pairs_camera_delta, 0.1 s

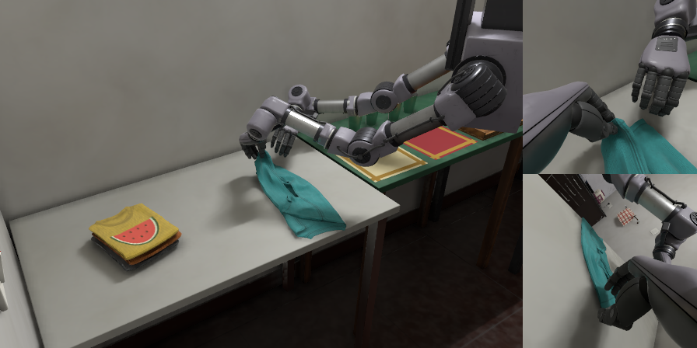R 83 -81 1765, -33 91 25, -8 24 -97, 33, tips 15 23 124, 23 71 125, 5 71 125, -13 71 122, -33 72 109. L -1 -71 1683, 20 71 67, 51 51 -70, 0, tips 14 -41 125, 21 -50 126, 5 -52 126, -11 -47 121, -28 -48 110. Base. Camera 1703, -2 -85 -52

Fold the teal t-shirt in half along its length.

R: position x=+1 y=-3 z=+1 rotation rx=+0.9 ry=+0.5 rz=-0.9 grip=+1 thumb thumb_x=+0 thumb_y=-1 thumb_z=+0 index index_x=+0 index_y=+0 index_z=+0 middle middle_x=+0 middle_y=+0 middle_z=+0 ring ring_x=+0 ring_y=+0 ring_z=+0 little little_x=+0 little_y=+1 little_z=+0 | L: position x=-2 y=+7 z=+11 rotation rx=-1.0 ry=+0.0 rz=+0.1 thumb thumb_x=+7 thumb_y=-41 thumb_z=-23 index index_x=-2 index_y=+23 index_z=-11 middle middle_x=+0 middle_y=+14 middle_z=-7 ring ring_x=+0 ring_y=+0 ring_z=+0 little little_x=+0 little_y=+0 little_z=+0 | base forward=+0 left=+0 turn_left=+0.0
